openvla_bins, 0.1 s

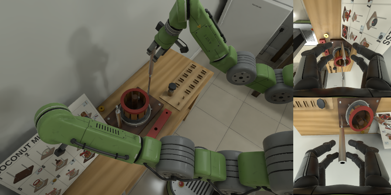R 41 -185 750, -31 33 89, -62 64 -45, 31, tips 18 -23 147, 18 23 147, -18 16 145, -18 -15 145. L -201 133 656, 3 29 96, -79 -58 20, 50, tips 19 33 147, 18 -33 146, -18 -32 147, -18 33 146. Base. Camera 928, 5 -54 -84

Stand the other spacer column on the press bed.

128 129 129 128 128 128 62 128 128 128 128 128 128 128 128 128 128 128 128 128 128 128 128 128 128 101 128 128 128 128 128 128 128 128 128 128 128 128 128 128 128
